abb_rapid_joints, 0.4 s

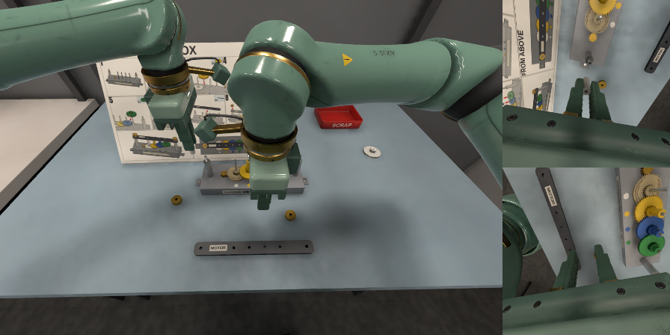R joints 112 25 -83 122 -119 117 156, 398 -58 122, -1 0 -100, 99 -13 -1, 26. L joints 119 23 -91 92 140 -114 10, 537 77 145, 0 -1 -100, -99 12 0, 11. Torso joints 186. Base. Head -8 49. Camera 215 -10 415, 65 -9 -75, -14 -99 0
T_ROB_R: MoveAbsJ [112.0,24.7,-82.7,121.9,-118.8,117.0,156.2], vmax, fine, tool0;
T_ROB_R: g_MoveTo 26.5;
T_ROB_L: MoveAbsJ [118.7,22.9,-90.9,91.8,140.1,-114.4,10.4], vmax, fine, tool0;
T_ROB_L: g_MoveTo 10.7;
Set_torso [186.3];
Set_base [0.0,0.0,0.0];
Set_head [-8.0,48.9];

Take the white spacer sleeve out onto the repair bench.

T_ROB_R: MoveAbsJ [114.5,30.2,-87.9,107.5,-118.9,115.1,136.9], vmax, fine, tool0;
T_ROB_L: MoveAbsJ [108.2,30.8,-89.6,96.7,129.0,-111.7,5.7], vmax, fine, tool0;
T_ROB_L: g_MoveTo 0.0;
Set_base [0.0,0.2,0.0];
